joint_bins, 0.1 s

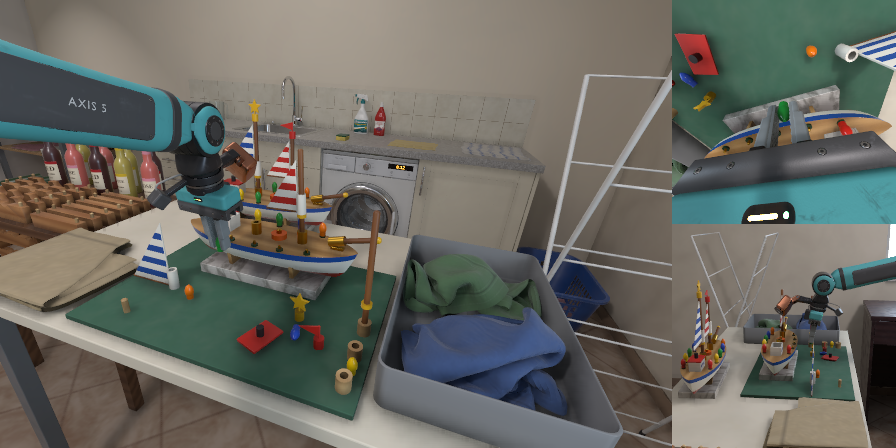R joints -7 3 100 -1 67 7, 719 78 147, 17 1 -99, 0 100 1, 16. Base. Camera 276 -338 443, 86 33 -40, 38 -92 5

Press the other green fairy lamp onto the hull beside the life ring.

131 134 119 129 131 125 0 128 128 128
